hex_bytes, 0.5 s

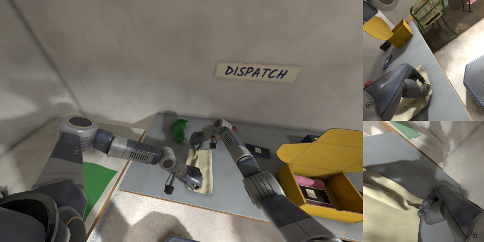R 83 654 471, -1 100 0, -96 -1 28, 0, tips 14 33 124, 17 47 124, 7 45 62, -10 43 56, -22 42 51. L 53 655 250, 0 100 0, -99 0 13, 0, tips 15 -47 123, 16 -62 125, 7 -45 63, -10 -43 56, -22 -42 51. Base. Head 10 42. Camera 683, 0 67 74, 100 0 0

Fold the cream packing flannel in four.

80A80183281C802808FFF8008008008008008008008008008008008008008008007FC8098207EA80B804FEC800800800800800800800800800800800800800800800800800800800800
